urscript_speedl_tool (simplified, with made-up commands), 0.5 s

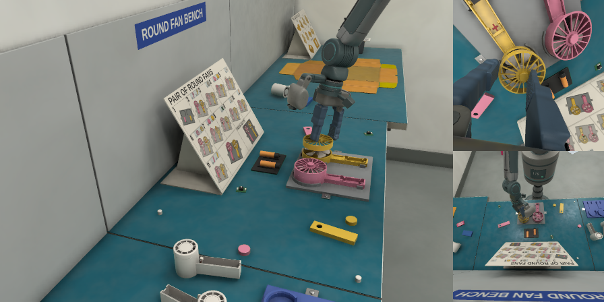R 252 511 1058, -20 97 -9, -90 -22 -38, 52. Base. Camera 594, -1 46 89, 100 3 0

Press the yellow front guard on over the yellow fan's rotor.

speedl(in_tool([0.002, -0.007, 0.027, 0.00, 0.00, 0.00]), a=5)
rq_move(128)
set_base([0.000, 0.000, 0.000])
